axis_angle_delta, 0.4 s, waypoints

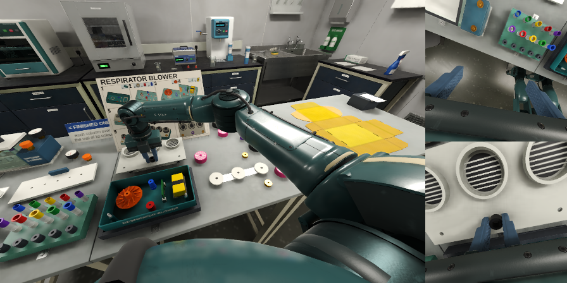R 554 17 50, 0 0 -100, -16 -99 0, 21. L 373 424 265, 0 0 -100, 0 -100 0, 110. Base. Head -26 41. Camera 106 -37 476, 68 -33 -66, -43 -90 0

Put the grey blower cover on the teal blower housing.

right position: -6.2 0.9 4.7; rotation: -0.77 -0.60 -0.22 0.2; gripper: 1.2
left position: 0.0 0.0 0.0
head: 0.1 0.0
